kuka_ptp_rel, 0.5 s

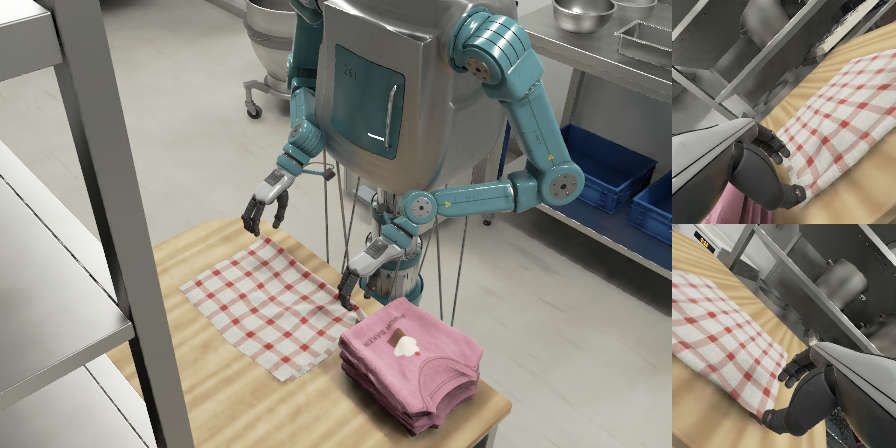R joints -11 26 -47 119 -36 -62 62, 308 -121 860, 22 0 -98, 98 1 22, 44, tips 15 18 124, 21 76 125, 4 76 125. L joints -24 24 -26 122 -27 -48 47, 308 184 857, 22 0 -98, -98 1 -22, 44, tips 15 -18 125, 21 -76 125, 4 -77 125. Torso joints 430. Base. Camera 1019 901 1848, -53 -58 -62, -74 67 0

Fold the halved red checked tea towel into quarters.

R: PTP_REL {A1 11.10, A2 5.33, A3 -0.65, A4 4.27, A5 21.43, A6 -1.14, A7 -14.90}
R: GRIP(44.9)
L: PTP_REL {A1 7.91, A2 9.42, A3 -4.50, A4 6.62, A5 17.22, A6 -6.36, A7 -10.69}
L: GRIP(44.8)
